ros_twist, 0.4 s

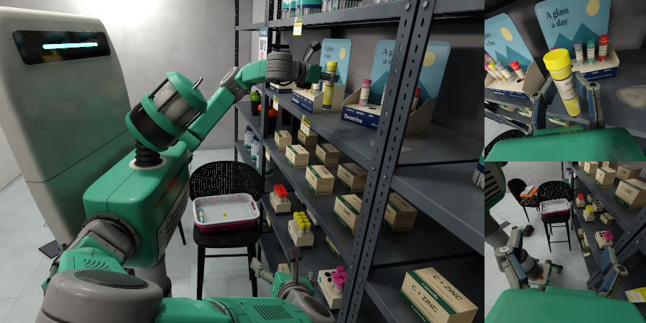R 416 -169 1233, -13 93 -35, 97 4 -25, 116. L 564 289 1621, 80 57 -18, 58 -82 -2, 26. Base. Camera 365 -705 1742, -8 91 -40, 100 9 1

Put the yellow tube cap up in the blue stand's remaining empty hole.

right_twist: {linear: {x: 0.000, y: 0.000, z: 0.000}, angular: {x: 0.00, y: 0.00, z: 0.00}}
right_gripper: {position: 0.116}
left_twist: {linear: {x: 0.057, y: 0.038, z: 0.000}, angular: {x: 0.03, y: -0.05, z: 0.00}}
left_gripper: {position: 0.001}
cmd_vel: {linear: {x: 0.000, y: 0.000}, angular: {z: 0.000}}
